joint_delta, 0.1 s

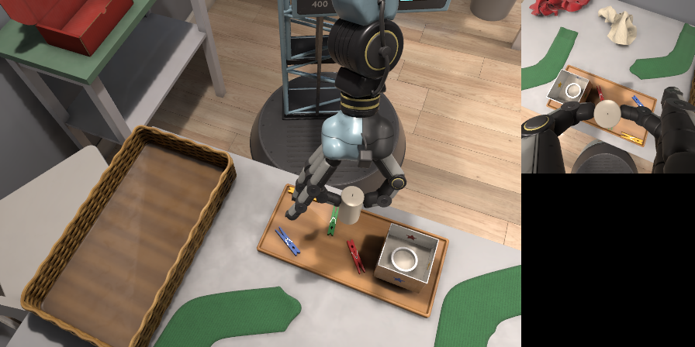R joints 15 20 15 133 -120 6 -150, 662 -18 179, 51 -2 -86, -5 -100 0, 34, tips 0 -31 158, 30 102 174, 0 27 160, -30 95 176. Torso joints 511. Camera 1000 -106 889, -49 -9 -87, -3 100 -9

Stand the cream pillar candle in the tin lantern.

R425513454473534482467485t500506498i500506496m500491496r500500500
